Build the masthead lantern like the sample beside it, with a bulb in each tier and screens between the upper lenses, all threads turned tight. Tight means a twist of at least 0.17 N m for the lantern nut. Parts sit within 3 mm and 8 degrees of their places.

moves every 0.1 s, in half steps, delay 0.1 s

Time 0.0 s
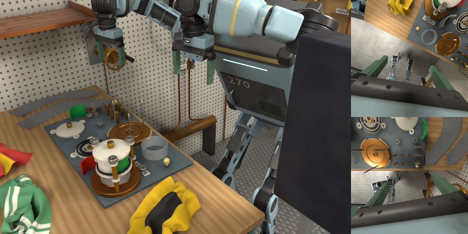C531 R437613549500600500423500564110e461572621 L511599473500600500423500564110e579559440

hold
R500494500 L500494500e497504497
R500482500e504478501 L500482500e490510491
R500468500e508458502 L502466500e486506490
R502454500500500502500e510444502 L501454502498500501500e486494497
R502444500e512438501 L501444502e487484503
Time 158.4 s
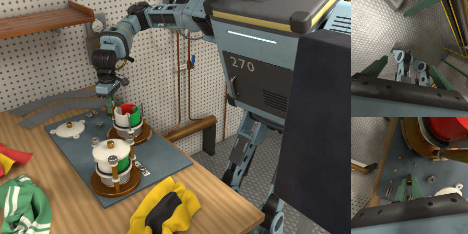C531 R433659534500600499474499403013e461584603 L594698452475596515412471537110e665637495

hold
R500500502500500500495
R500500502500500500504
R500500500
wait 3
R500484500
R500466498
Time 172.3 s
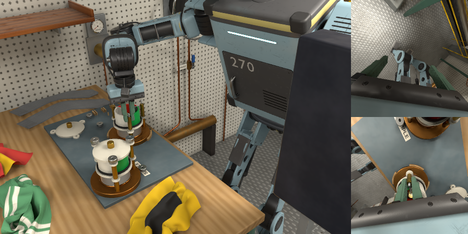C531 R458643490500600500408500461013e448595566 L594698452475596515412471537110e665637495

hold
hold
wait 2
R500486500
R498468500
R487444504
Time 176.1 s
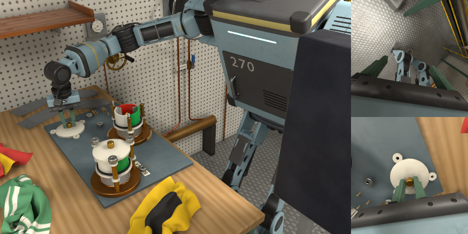C531 R395663514500600499407500463019e449597569 L594698452475596515412471537110e665637495

hold
hold
R500484498500500500490
R500464498
R500432500
R504408499500496500500
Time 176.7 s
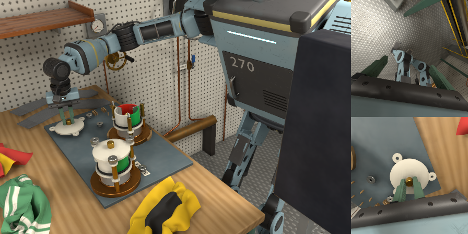C531 R395658514500600499407500463019e449596569 L594698452475596515412471537110e665637495

R519394497500484500500
R539400494500470500500e498460526
R564416489500450500500e501466533
R587436485500432498500e505476533
R602456483500422498500
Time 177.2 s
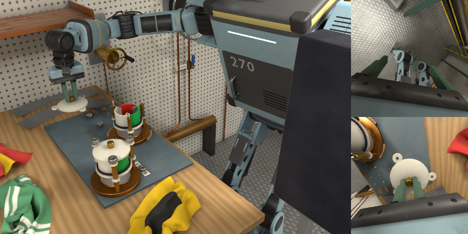C531 R406633512499600499421499438019e449586576 L594698453475596515412471537110e665637495

R606466481500418498500
R610476482500414498500
R610476482500414498500
R612476482500414498500
R608478482500416498500
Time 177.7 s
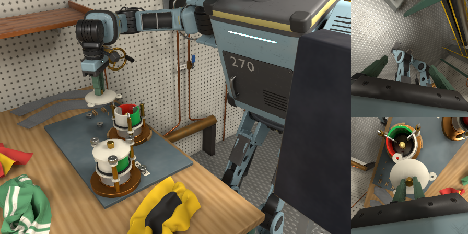C531 R434625508500600500487500401019e450584582 L594698453475596515412471537110e665637495

R596498482500426498500e496498489
R577520485500440500500
R546532493500464498500
R519530497500486498500
R504520499
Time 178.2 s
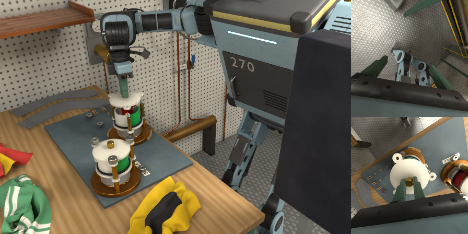C531 R454627505500600501538500408019e450585580 L594698452475596515412471537110e665637495

hold
R500500500
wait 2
R500502500
R500504500
R500506500
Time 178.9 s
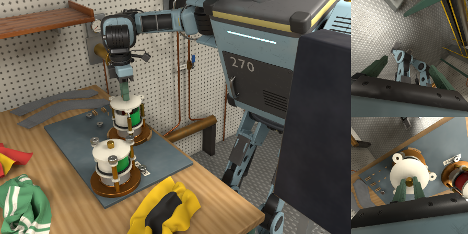C531 R454629504500600500538500408019e450586580 L594698452475596515412471537110e665637495

R502508500
R502510500
R500510500
R500508500
R500506500
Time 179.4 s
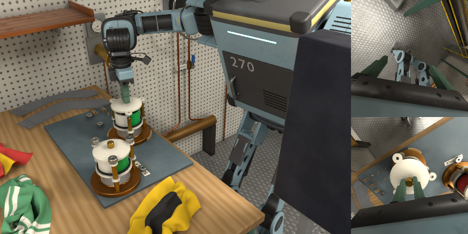C531 R454632504500600501538500408019e450587581 L594698452475596515412471537110e665637495

R500504500
hold
hold
hold
R500504500
R500512500
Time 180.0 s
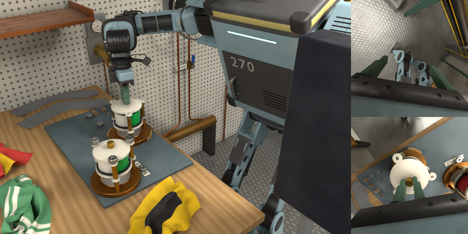C531 R454633504500600500538500408019e450587581 L594698452475596515412471537110e665637495

R500516500
R500514500498500500510
hold
hold
hold
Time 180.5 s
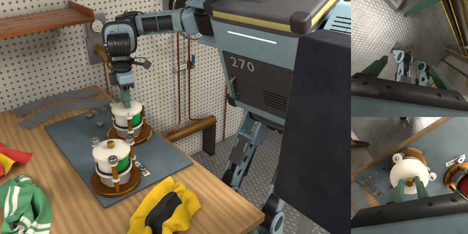C531 R454636504500600499538499408029e451588581 L594698453475596515412471537110e665637495

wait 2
R500486502
R496468501
R483446508500498502500
R465440517502494500500
R439468529500492500500
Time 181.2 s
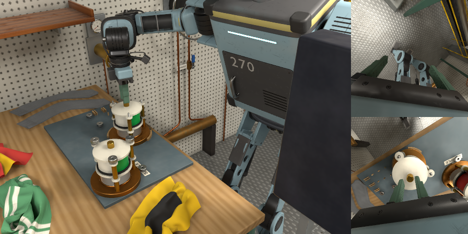C531 R453630505500600500539500408029e450586582 L594698452475596515412471537110e665637495

R421510539500490500510
R415540544500490500500
R419554541500492500500
R432564534500492502500
R445572528502492502500
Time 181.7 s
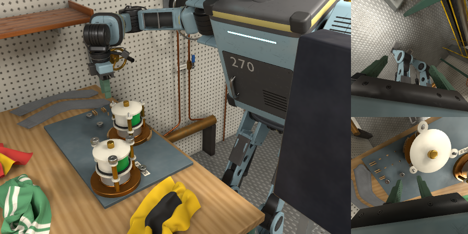C531 R433632515500600500546499411039e453584589 L594698453475596515412471537110e665637495

R461578520
R472578514500498500500e502510500
R485576508500498500500
R493570503
R500556500
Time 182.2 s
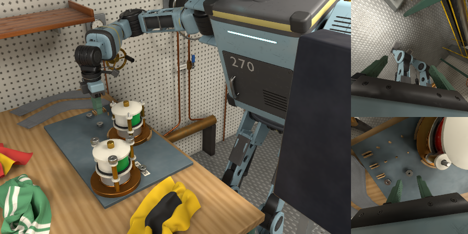C531 R423652520500600500550500413039e454588590 L594698452475596515412471537110e665637495

R498534500500500502500
R500516500
hold
hold
hold
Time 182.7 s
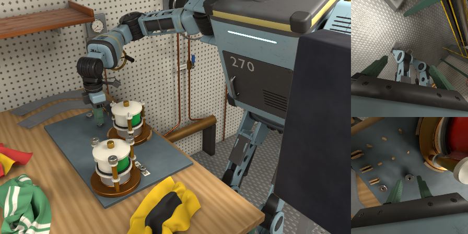C531 R423661520500600500550500413039e454591589 L594698452475596515412471537110e665637495

hold
R500510500
R500520500
R502526500
R500522500
R500512500
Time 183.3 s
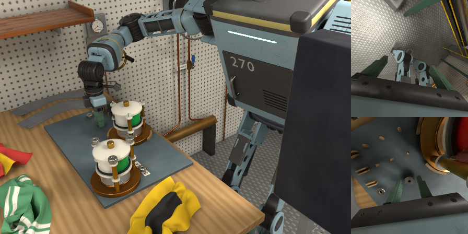C531 R423665520500600500550500413039e454592588 L594698452475596515412471537110e665637495

hold
hold
R500500500500500500481
hold
hold
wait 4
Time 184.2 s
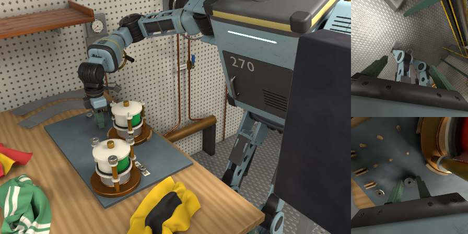C531 R423666520500600500550500413028e454592588 L594698452475596515412471537110e665637495

hold
hold
R500500500500500500495
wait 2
R500486500
R500466500
R500436500
R502414498500498500500
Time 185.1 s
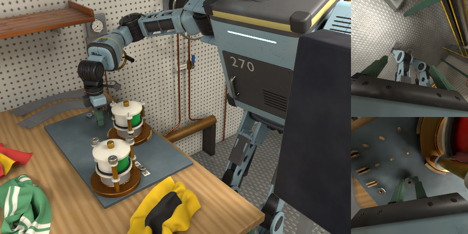C531 R423662520499600500550500413024e454591589 L594698452475596515412471537110e665637495

R511400494500492500500
R524398489500484498500
R541406480500474498500
R556418474500464500500
R565442469500458500500e493484491
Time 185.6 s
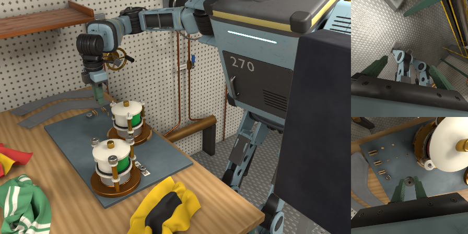C531 R428637518500600500560500420024e454585591 L594698453475596515412471537110e665637495

R563468471500460498500
R541498482500474498500
R517518492500488500500
hold
R500506500
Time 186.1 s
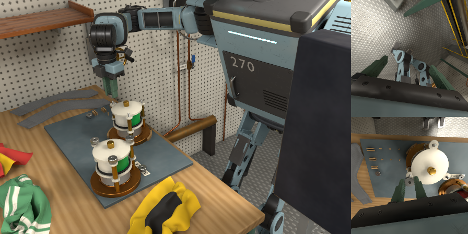C531 R441631512499600500580501439024e453584588 L594698452475596515412471537110e665637495

hold
hold
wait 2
R500504500
R500508500
R500510500
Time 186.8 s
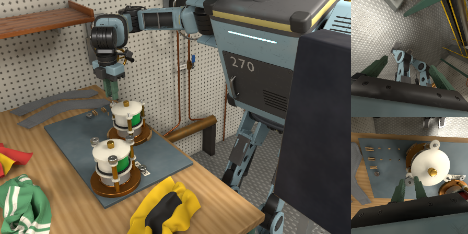C531 R441632512499600500580501440024e453584588 L594698452475596515412471537110e665637495

R500510498
R500512498
R500512500
R500510500
R500508500
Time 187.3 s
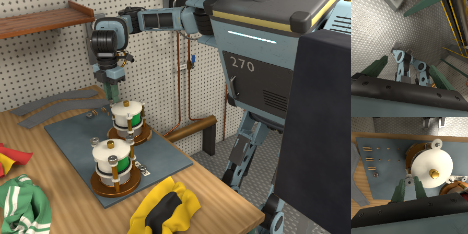C531 R441635512499600500580501440024e453585588 L594698452475596515412471537110e665637495

R500506500
hold
R500506500
hold
R500500500
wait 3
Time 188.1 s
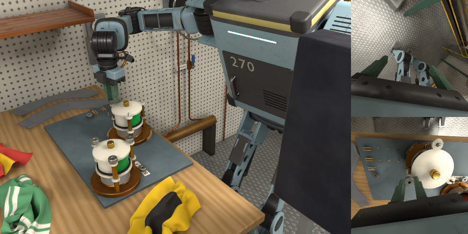C531 R440636512499600500580501440024e453585588 L594698453475596515412471537110e665637495

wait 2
R500500500498532500500
R500500500498566500500
R500500500500594500500
R500500500500610498500
R500500500498618498500
